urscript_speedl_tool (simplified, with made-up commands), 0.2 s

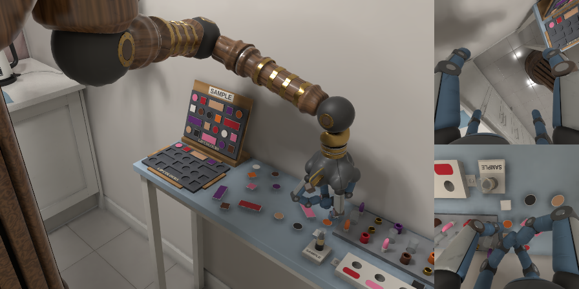R 298 655 757, 11 99 1, -5 0 100, 25, tips 0 -22 179, 34 0 132, 0 23 179, 17 0 149. L -384 381 1321, 0 100 0, 89 0 -46, 195, tips 0 110 179, 110 0 179, 0 -110 179, -110 0 179. Base. Camera 709, 0 52 86, 100 0 0

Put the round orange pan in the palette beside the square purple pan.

right: speedl(in_tool([0.008, -0.005, 0.041, 0.00, 0.00, 0.00]), a=5)
right: rq_move(222)
right: set_thumb([0.000, 0.000, 0.000])
right: set_index([0.000, 0.000, 0.000])
right: set_middle([0.000, 0.000, 0.000])
right: set_ring([0.000, 0.000, 0.000])
left: speedl(in_tool([0.000, 0.000, 0.000, 0.00, 0.00, 0.00]), a=5)
left: rq_move(0)
left: set_thumb([0.000, 0.000, 0.000])
left: set_index([0.000, 0.000, 0.000])
left: set_middle([0.000, 0.000, 0.000])
left: set_ring([0.000, 0.000, 0.000])
set_base([0.000, 0.000, 0.00])
